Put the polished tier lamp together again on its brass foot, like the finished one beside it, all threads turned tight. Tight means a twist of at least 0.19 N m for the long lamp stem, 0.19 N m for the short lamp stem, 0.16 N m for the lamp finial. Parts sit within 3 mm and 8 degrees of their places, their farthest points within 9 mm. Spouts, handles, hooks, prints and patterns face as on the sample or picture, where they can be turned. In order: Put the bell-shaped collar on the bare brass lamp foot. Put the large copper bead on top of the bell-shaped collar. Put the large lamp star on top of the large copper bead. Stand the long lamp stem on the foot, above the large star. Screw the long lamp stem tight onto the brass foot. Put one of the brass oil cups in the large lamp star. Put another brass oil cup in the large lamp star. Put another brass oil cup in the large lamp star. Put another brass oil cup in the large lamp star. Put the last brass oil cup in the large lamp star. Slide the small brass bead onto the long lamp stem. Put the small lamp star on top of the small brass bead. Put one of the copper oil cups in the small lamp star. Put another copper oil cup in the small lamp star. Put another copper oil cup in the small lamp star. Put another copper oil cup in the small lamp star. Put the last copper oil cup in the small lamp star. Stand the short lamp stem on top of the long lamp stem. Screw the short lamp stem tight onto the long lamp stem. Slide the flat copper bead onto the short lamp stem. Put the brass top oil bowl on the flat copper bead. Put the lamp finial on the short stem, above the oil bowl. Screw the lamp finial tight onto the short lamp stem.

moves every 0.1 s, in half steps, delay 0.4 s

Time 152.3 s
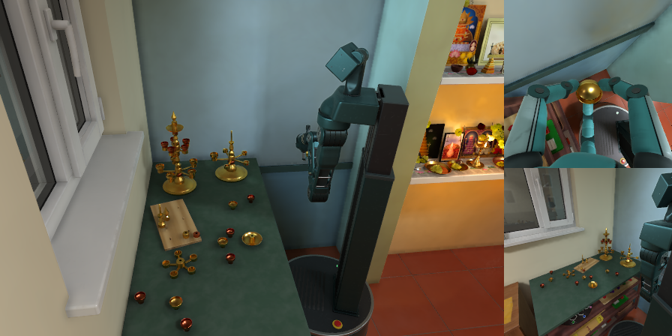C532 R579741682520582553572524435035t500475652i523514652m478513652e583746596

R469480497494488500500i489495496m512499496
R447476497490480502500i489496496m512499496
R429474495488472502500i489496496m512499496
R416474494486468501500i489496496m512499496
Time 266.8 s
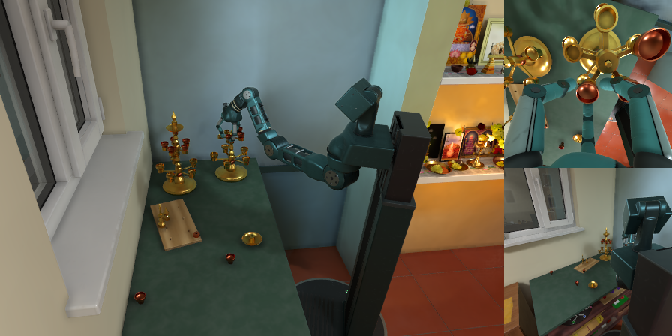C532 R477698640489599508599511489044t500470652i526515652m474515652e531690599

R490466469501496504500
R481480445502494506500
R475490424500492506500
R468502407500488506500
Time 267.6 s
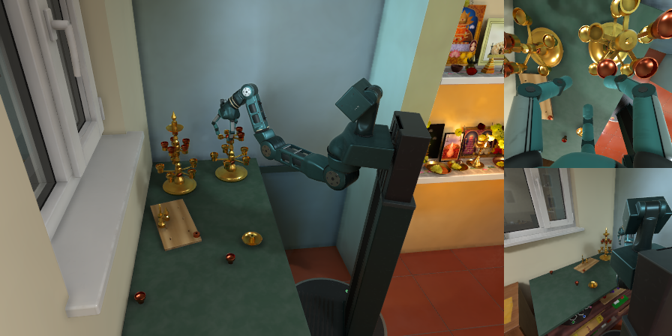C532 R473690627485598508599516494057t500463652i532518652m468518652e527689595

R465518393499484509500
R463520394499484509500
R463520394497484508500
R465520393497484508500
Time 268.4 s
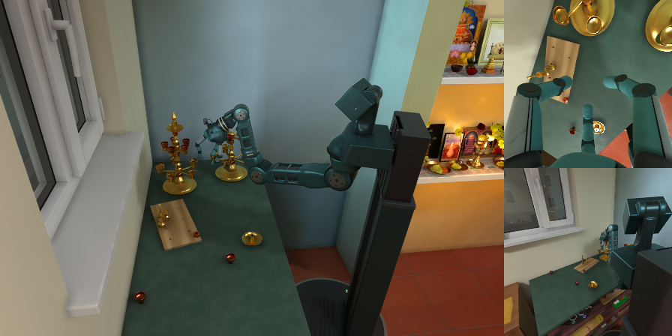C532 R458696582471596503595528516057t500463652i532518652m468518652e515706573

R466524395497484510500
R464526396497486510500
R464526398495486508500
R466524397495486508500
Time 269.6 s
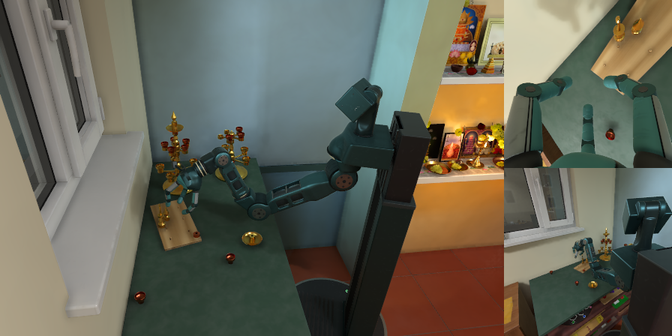C532 R435712515456588484578547541057t500463652i532518652m468518652e512723534

R464530398492492507500
R464532398492492507500
R467532399492492507500
R465534400492494507500
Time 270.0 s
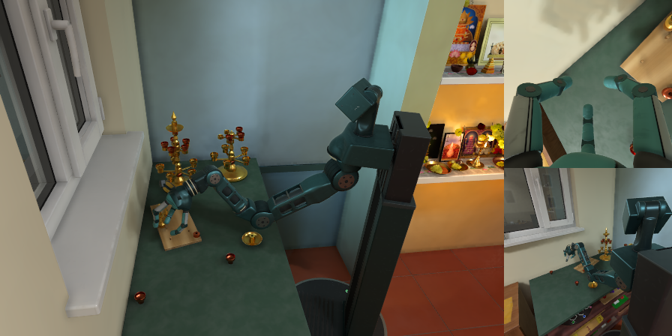C532 R428718493453585477573552545057t500463652i532518652m468518652e514724524

R465536400492494507500
R467538404492494507500
R470542413492496507500
R476544432494498507500
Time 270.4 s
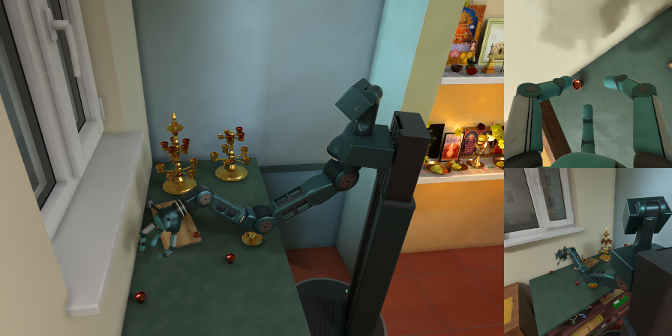C532 R421725471451582470567558546057t500463652i532518652m468518652e515723514

R482542453495498504500
R491536478
R496528495
R501516502
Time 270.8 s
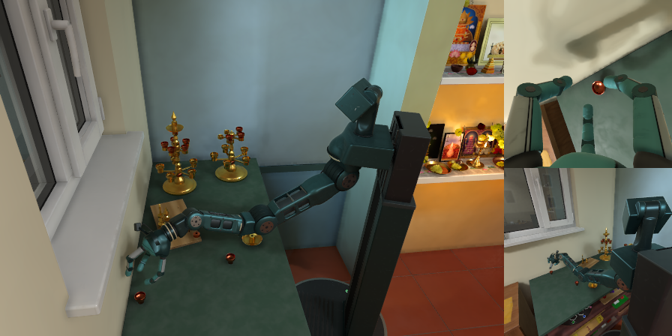C532 R414733451449578464563563545057t500463652i532518652m468518652e515716506

hold
R500500500
hold
hold
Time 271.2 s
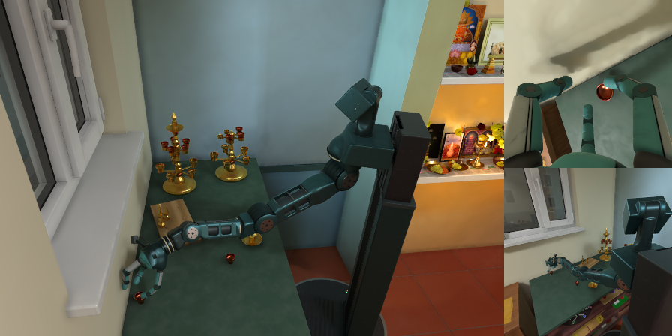C532 R413741447448577462562564545057t500463652i532518652m468518652e514712503

hold
R500512500
R498526501
R498536501
R498536501t500503500i498499500m502499500
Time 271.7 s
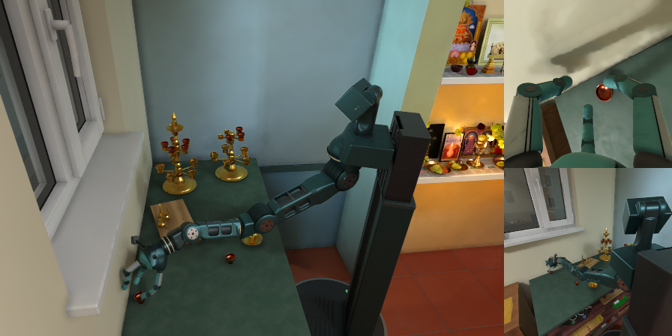C532 R413741447448577462562564545057t500463652i532518652m468518652e514712503

R500532500t500508500i493496500m507496500
R500524500t500503500i498499500m502499500
R500512500t500504499i494497498m506496498
R500504500t500502500i498499500m502499500
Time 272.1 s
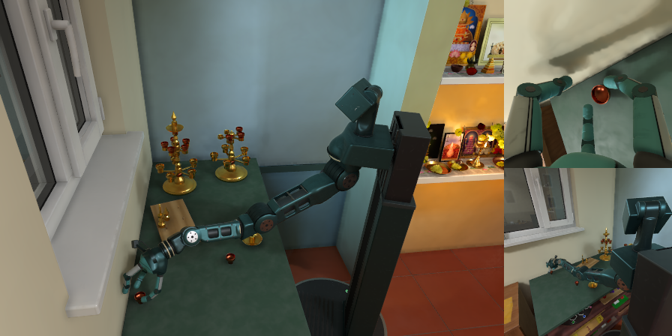C532 R412746447448577462562564545057t500463652i532518652m468518652e514712503

Rt500504500i496498500m504498500
Rt500503501
Rt500504500i497498500m504498500
Rt500501499i498499499m502499499
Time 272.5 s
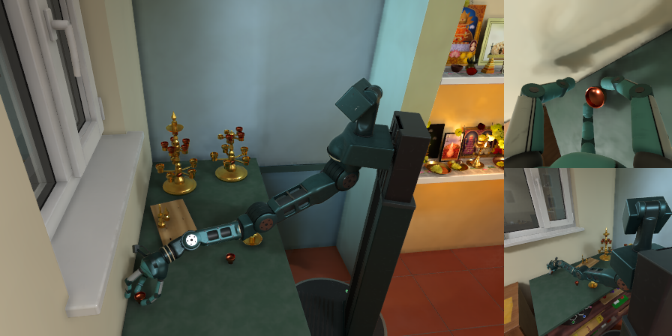C532 R412751447448577462562564545046t500469652i527516652m473516652e514711503

Rt500503498i494497498m506497498
Rt500506497i490494496m510494496
Rt500506498i490494496
Rm510494496
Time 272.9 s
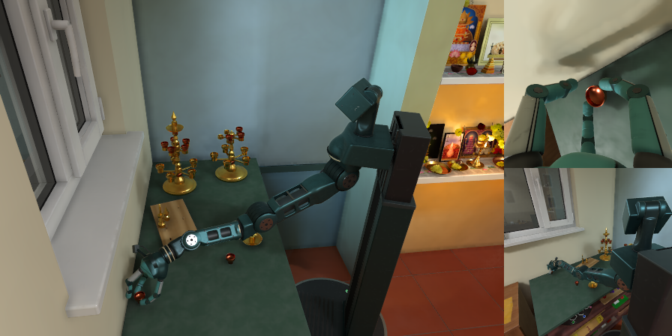C532 R412751447448577462562564545040t500473652i525514652m475514653e514710503

hold
R500486500
R501466502501500502500
R502442512
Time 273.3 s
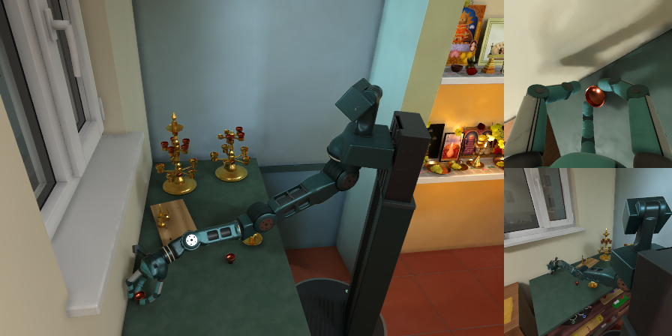C532 R412751447448577462562564545034t500479650i524514652m476514652e514711503

R508424527503502503500
R512414547503504503500
R516416563503506503500
R519422576505508502500
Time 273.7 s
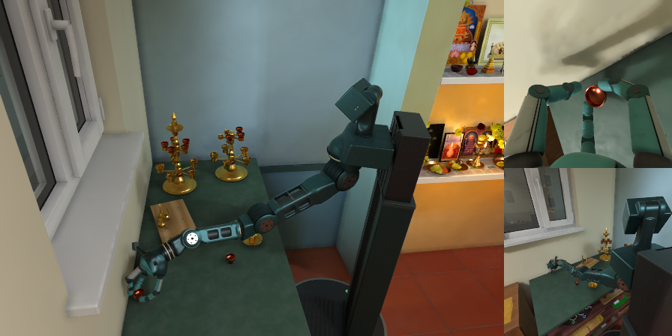C532 R413746447448577463562564545034t500480649i524514652m476514652e514712503

R524430583506508504500
R527436590506508504500
R530444593505510502500
R531448595505510502500
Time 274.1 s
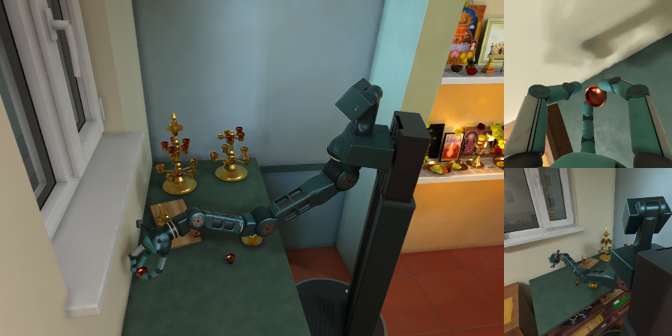C532 R415729458445576466562565545033t500480649i524514652m476514652e516719507

R533452595505510502500
R533456596505512502500
R536460598505512502500
R538464597505512502500
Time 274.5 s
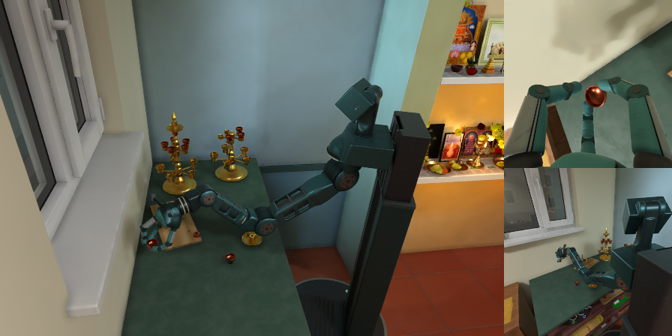C532 R421717477441576473563565542033t500480649i524514652m476514652e516724514

R540468598507512502500
R540470598507514502500
R542470597507514502500
R544472597507514502500
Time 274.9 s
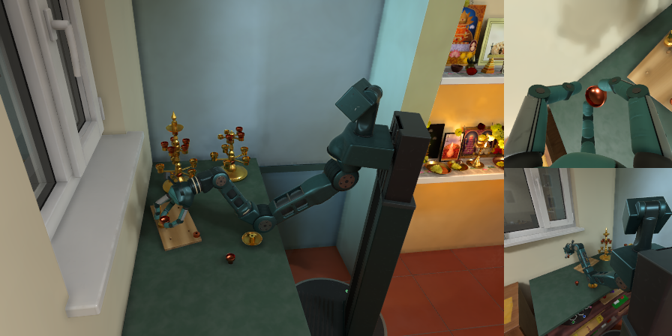C532 R428708498437575481565565539033t500480649i524514652m476514652e516727522

R546476596507516502500
R549478597507516502500
R550480596506516500500
R552482596506518500500
